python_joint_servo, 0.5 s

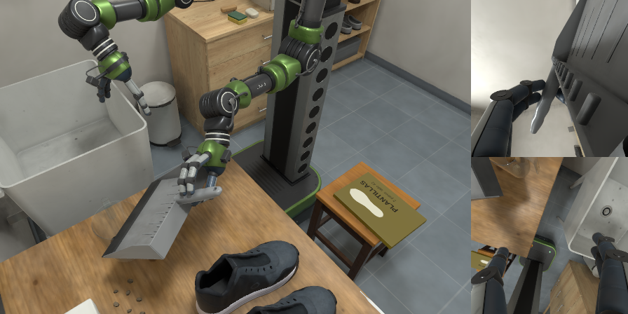R joints -21 44 59 41 -104 94, 640 69 321, 0 0 -100, 46 -89 0, 126, tips 0 -75 146, 12 74 147, -12 74 147. L joints 12 5 95 -35 -59 18, 656 455 327, 83 55 -2, -21 29 -93, 17, tips 0 17 143, 12 -14 144, -12 -20 145. Torso joints 766. Camera 840 868 918, -40 -55 -73, -81 59 0
right.servo_j([-0.367, 0.767, 1.033, 0.717, -1.812, 1.632])
right.gripper.move(0.126)
right.move_thumb(0.000, -0.075, 0.146)
right.move_index(0.012, 0.074, 0.147)
right.move_middle(-0.012, 0.074, 0.147)
left.servo_j([0.216, 0.080, 1.660, -0.611, -1.035, 0.318])
left.gripper.move(0.017)
left.move_thumb(0.000, 0.017, 0.143)
left.move_index(0.012, -0.014, 0.144)
left.move_middle(-0.012, -0.020, 0.145)
torso.move(0.766)

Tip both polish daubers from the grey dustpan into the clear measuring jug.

right.servo_j([-0.367, 0.766, 1.036, 0.717, -1.813, 1.633])
left.servo_j([0.152, 0.115, 1.672, -0.714, -1.135, 0.293])
left.gripper.move(0.002)
left.move_thumb(0.000, -0.004, 0.134)
left.move_index(0.012, 0.001, 0.138)
left.move_middle(-0.012, 0.003, 0.136)
